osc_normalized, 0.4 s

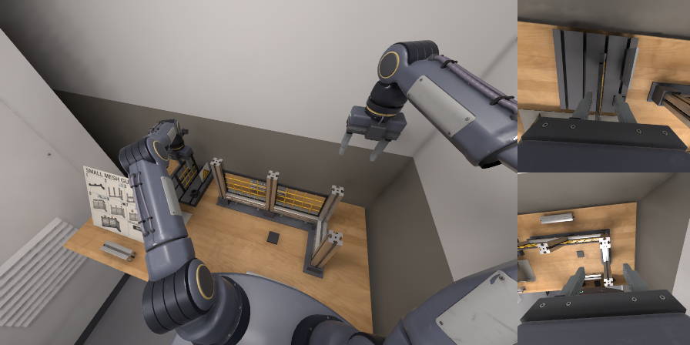R 491 -119 491, 0 0 -100, 0 -100 0, 70. L 547 570 164, 0 0 -100, 1 -100 0, 42. Base. Camera 48 25 840, 63 20 -75, 31 -95 0

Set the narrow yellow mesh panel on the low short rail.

[0.000, 0.000, 0.000, 0.000, 0.000, 0.000, -0.27, -0.001, -0.003, -0.008, 0.000, 0.000, 0.000, 0.97, 0.000, 0.000, 0.000]
